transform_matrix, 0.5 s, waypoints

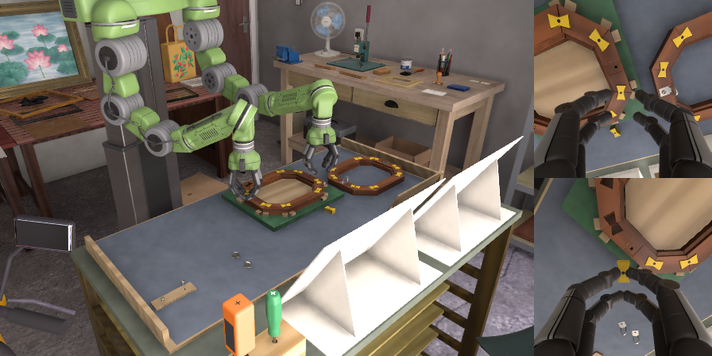R 487 -158 976, 1 0 -100, 91 42 1, 5, tips 19 -9 147, 18 11 147, -18 6 143, -18 -5 143. L 613 103 985, 0 0 -100, 66 75 0, 31, tips 19 24 146, 18 -23 147, -18 -24 147, -18 24 147. Base. Camera 1144 -1113 1633, -46 76 -46, 86 51 -2
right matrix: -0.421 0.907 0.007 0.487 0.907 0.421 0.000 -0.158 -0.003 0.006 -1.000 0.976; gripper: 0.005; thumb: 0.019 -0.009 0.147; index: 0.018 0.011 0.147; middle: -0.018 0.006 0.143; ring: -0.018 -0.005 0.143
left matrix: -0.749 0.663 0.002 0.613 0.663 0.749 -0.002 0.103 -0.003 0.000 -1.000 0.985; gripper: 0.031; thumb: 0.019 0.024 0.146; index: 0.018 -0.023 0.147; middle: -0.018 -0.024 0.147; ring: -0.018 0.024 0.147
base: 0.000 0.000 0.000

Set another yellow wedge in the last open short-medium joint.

right matrix: -0.742 0.671 0.000 0.454 0.671 0.742 0.000 -0.099 0.000 0.000 -1.000 0.967; gripper: 0.000; thumb: 0.018 0.003 0.141; index: 0.018 -0.007 0.139; middle: -0.018 -0.002 0.140; ring: -0.018 0.003 0.140
left matrix: -0.749 0.662 0.003 0.613 0.662 0.749 -0.001 0.103 -0.003 0.001 -1.000 0.984; gripper: 0.032; thumb: 0.019 0.024 0.147; index: 0.018 -0.024 0.147
